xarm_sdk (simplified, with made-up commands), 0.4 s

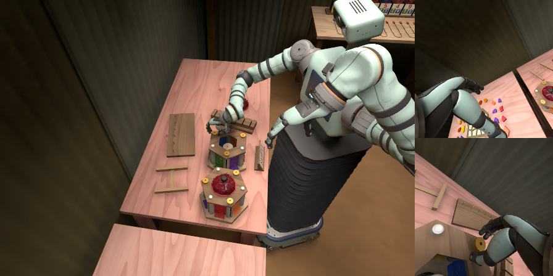R 470 -159 1025, 0 0 -100, 70 -72 0, 36, tips 12 15 105, 20 63 105, 5 64 105. L 421 344 1529, 0 0 -100, -100 0 0, 81, tips 13 10 103, 18 -89 104, 3 -90 105. Base. Camera 685 683 1987, -13 -64 -76, -97 24 -3
right.set_servo_cartesian([470.2, -159.3, 1024.5, -180.0, 0.1, 44.1])
right.set_gripper_position(375)
right.move_thumb(12.4, 15.3, 104.7)
right.move_index(20.1, 63.2, 105.5)
right.move_middle(5.5, 63.8, 105.0)
left.set_servo_cartesian([421.1, 343.7, 1528.8, -179.9, -0.1, -90.0])
left.set_gripper_position(850)
left.move_thumb(12.7, 10.3, 103.3)
left.move_index(17.8, -89.0, 104.3)
left.move_middle(3.5, -89.5, 105.2)
base.move(0.0, 0.0, 0.0)

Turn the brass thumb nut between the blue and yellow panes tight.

right.set_servo_cartesian([470.3, -160.6, 1024.3, -179.7, 0.0, 78.4])
right.set_gripper_position(373)
right.move_thumb(13.0, 15.5, 104.7)
right.move_index(20.1, 63.7, 105.4)
right.move_middle(5.5, 63.9, 105.1)
left.set_servo_cartesian([421.2, 343.4, 1528.8, -179.9, -0.1, -90.0])
base.move(-0.1, -0.2, 0.0)
